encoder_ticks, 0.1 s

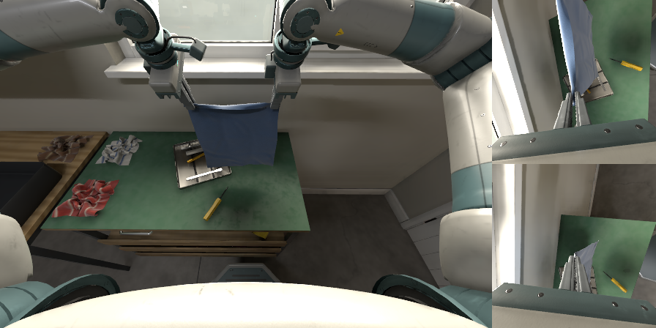R joints 102 29 -78 119 -98 101 -2, 582 -88 406, 43 0 -91, -91 1 -43, 2. L joints 108 42 -85 123 85 -92 -10, 584 171 406, 43 -1 -90, -90 0 -43, 8. Torso joints 771. Base. Head 0 52. Camera 131 -1 689, 61 0 -79, 0 -100 0
3207,2375,1162,3399,934,3192,2030,2,3274,2521,1077,3444,3014,997,1940,8,771,0,0,2048,2049,2640

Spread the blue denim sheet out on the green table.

3207,2374,1161,3400,933,3192,2030,0,3274,2522,1077,3444,3014,997,1940,8,771,0,0,2048,2050,2639
